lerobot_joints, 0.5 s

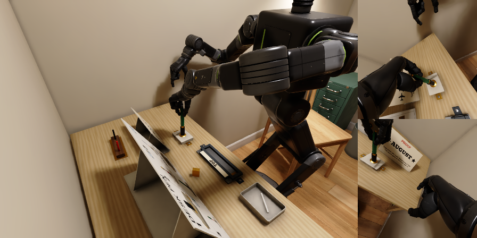R joints 0 46 7 130 50 -84 9, 371 -307 172, 0 0 -100, 95 30 0, 42, tips 15 8 124, 15 85 126, 6 44 74, -10 40 66, -22 39 60. L joints 95 20 -116 103 70 -32 31, 418 -51 145, 0 1 -100, -43 90 1, 5, tips 15 -37 124, 25 -57 126, 5 -57 125, -10 -42 57, -21 -41 51. Torso joints 366. Base. Camera 596 679 633, -18 -80 -57, -97 23 -3
{"right_j1.pos": 0.5, "right_j2.pos": 46.2, "right_j3.pos": 6.6, "right_j4.pos": 130.0, "right_j5.pos": 50.1, "right_j6.pos": -84.3, "right_j7.pos": 8.8, "right_grip.pos": 43, "right_thumb_x.pos": 15.1, "right_thumb_y.pos": 8.0, "right_thumb_z.pos": 124.3, "right_index_x.pos": 14.9, "right_index_y.pos": 85.5, "right_index_z.pos": 125.5, "right_middle_x.pos": 6.0, "right_middle_y.pos": 43.7, "right_middle_z.pos": 74.3, "right_ring_x.pos": -10.0, "right_ring_y.pos": 40.0, "right_ring_z.pos": 66.1, "right_little_x.pos": -21.7, "right_little_y.pos": 38.6, "right_little_z.pos": 59.6, "left_j1.pos": 95.2, "left_j2.pos": 20.1, "left_j3.pos": -115.7, "left_j4.pos": 102.5, "left_j5.pos": 69.8, "left_j6.pos": -31.7, "left_j7.pos": 30.7, "left_grip.pos": 5, "left_thumb_x.pos": 15.3, "left_thumb_y.pos": -36.7, "left_thumb_z.pos": 124.3, "left_index_x.pos": 24.7, "left_index_y.pos": -56.7, "left_index_z.pos": 125.8, "left_middle_x.pos": 5.3, "left_middle_y.pos": -56.9, "left_middle_z.pos": 125.3, "left_ring_x.pos": -10.2, "left_ring_y.pos": -41.7, "left_ring_z.pos": 56.9, "left_little_x.pos": -21.5, "left_little_y.pos": -40.7, "left_little_z.pos": 51.3, "t1.pos": 366.5, "forward.pos": 0.0, "left.pos": 0.0, "turn_left.pos": 0.0}

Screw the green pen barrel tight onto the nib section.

{"right_j1.pos": 0.2, "right_j2.pos": 46.1, "right_j3.pos": 6.5, "right_j4.pos": 130.0, "right_j5.pos": 49.8, "right_j6.pos": -84.1, "right_j7.pos": 8.7, "right_grip.pos": 44, "right_thumb_x.pos": 15.2, "right_thumb_y.pos": 7.8, "right_thumb_z.pos": 124.3, "right_index_x.pos": 15.0, "right_index_y.pos": 85.9, "right_index_z.pos": 125.5, "right_middle_x.pos": 5.7, "right_middle_y.pos": 43.4, "right_middle_z.pos": 74.1, "right_ring_x.pos": -10.0, "right_ring_y.pos": 39.9, "right_ring_z.pos": 66.1, "right_little_x.pos": -21.2, "right_little_y.pos": 38.8, "right_little_z.pos": 59.0, "left_j1.pos": 83.2, "left_j2.pos": 20.6, "left_j3.pos": -99.6, "left_j4.pos": 88.4, "left_j5.pos": 106.5, "left_j6.pos": -46.7, "left_j7.pos": -39.2, "left_grip.pos": 0, "left_thumb_x.pos": 16.6, "left_thumb_y.pos": -50.5, "left_thumb_z.pos": 119.7, "left_index_x.pos": 21.7, "left_index_y.pos": -47.7, "left_index_z.pos": 121.8, "left_middle_x.pos": 6.3, "left_middle_y.pos": -50.0, "left_middle_z.pos": 121.3, "left_ring_x.pos": -10.4, "left_ring_y.pos": -41.9, "left_ring_z.pos": 56.7, "left_little_x.pos": -21.4, "left_little_y.pos": -41.6, "left_little_z.pos": 51.3, "t1.pos": 368.2, "forward.pos": -0.1, "left.pos": 0.1, "turn_left.pos": 0.0}
